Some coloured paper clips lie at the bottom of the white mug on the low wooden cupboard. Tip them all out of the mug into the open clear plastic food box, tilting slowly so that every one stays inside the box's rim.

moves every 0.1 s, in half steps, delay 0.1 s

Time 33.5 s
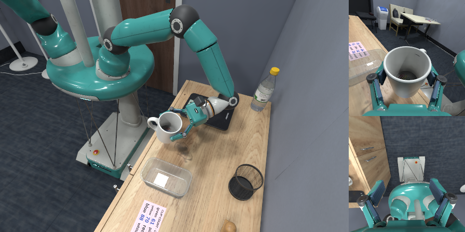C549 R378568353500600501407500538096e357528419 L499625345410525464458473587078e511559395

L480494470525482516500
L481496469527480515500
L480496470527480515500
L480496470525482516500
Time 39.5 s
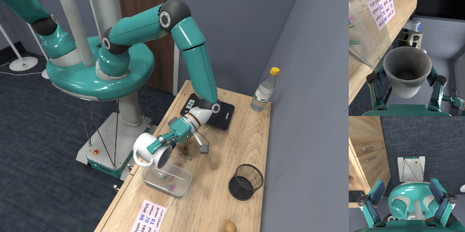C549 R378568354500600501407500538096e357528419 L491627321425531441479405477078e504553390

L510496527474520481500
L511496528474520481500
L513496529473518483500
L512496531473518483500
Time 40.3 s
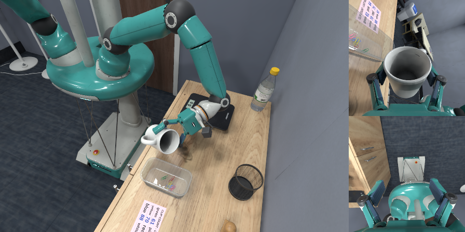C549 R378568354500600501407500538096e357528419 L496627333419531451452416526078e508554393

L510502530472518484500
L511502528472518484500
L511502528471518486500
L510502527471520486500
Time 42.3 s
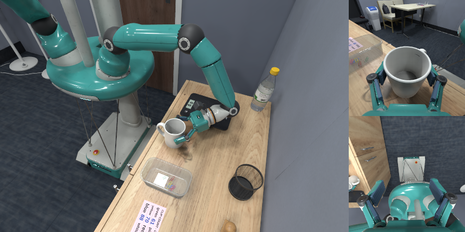C549 R379568354500600501407500538096e357528419 L505644355409531473471499596078e517572396

L500498500
hold
L500500500500500500518
hold
hold
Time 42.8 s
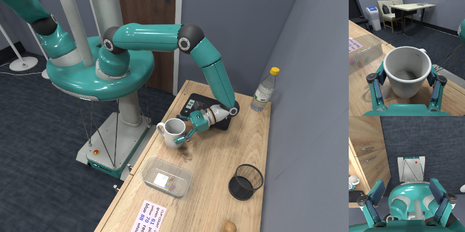C549 R378568354500600500407500538096e357528419 L505644355409531473471499596078e517572396

hold
L500496500
hold
L503494502
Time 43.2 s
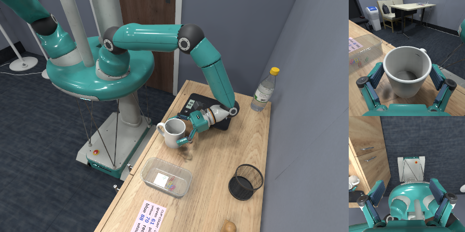C549 R378568354500600500407500538096e357528419 L505644355409531473471500596096e517572396

L518482506
L534466510501500498500
L542448514502500491500
L544436515503500485500
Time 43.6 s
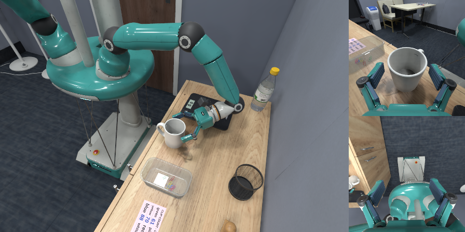C549 R378568354500600501407500538096e357528419 L510639356409532473471500596096e518571397

L536426512505500484500
L527424507505500484500
L518428506506500485500
L511436506504500488500
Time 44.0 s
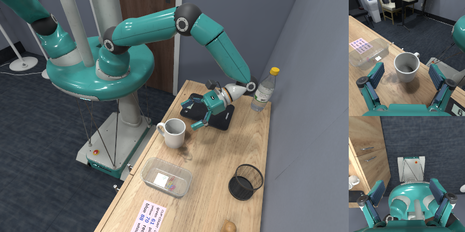C549 R378568354500600501407500538096e357528419 L517624358414545474471500596096e515559401

L505460504502502494500
L502486501
L501498498500500500500
hold
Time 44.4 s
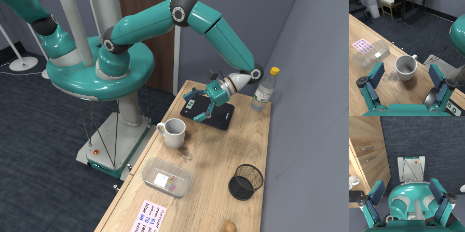C549 R378568354500600501407500538096e357528419 L518617359416549475471500596096e512553402

hold
hold
hold
hold
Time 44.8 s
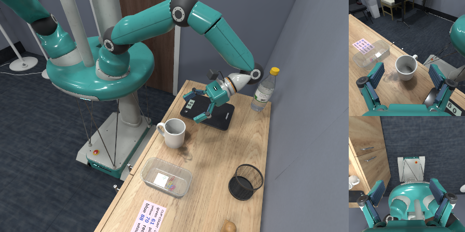C549 R378568354500600500407500538096e357528419 L518617359416549475471500596096e512553402

hold
hold
hold
hold
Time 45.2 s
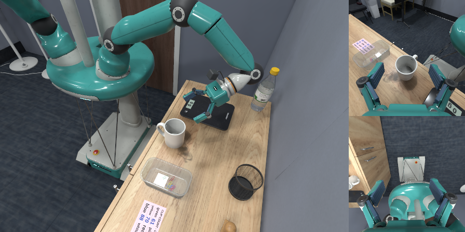C549 R378568354500600500407500538096e357528419 L518617359416549475471500596096e512553402

hold
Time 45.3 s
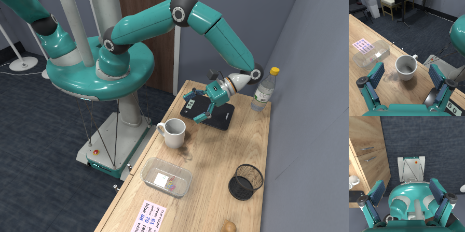C549 R378568354500600500407500538096e357528419 L518617359416549475471500596096e512553402

hold
hold
hold
hold
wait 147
done
